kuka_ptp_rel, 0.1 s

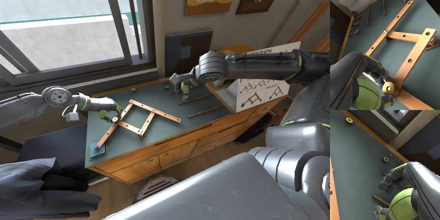R joints 116 68 -109 134 65 -73 71, 416 -238 136, 0 0 -100, 100 -1 0, 30, tips 15 24 124, 24 69 126, 6 69 125, -10 41 66, -21 39 59. L joints 93 45 -102 100 114 -45 -31, 460 85 56, -7 -7 -100, -25 97 -6, 17, tips 16 -27 124, 24 -60 125, 6 -58 125, -10 -43 56, -22 -42 51. Torso joints 352. Base. Head -21 51. Camera 93 -28 495, 59 -23 -78, -36 -93 0

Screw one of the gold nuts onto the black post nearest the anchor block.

R: GRIP(29.7)
L: PTP_REL {A1 2.98, A2 -0.06, A3 -3.50, A4 3.00, A5 -8.13, A6 2.77, A7 14.47}
L: GRIP(1.3)
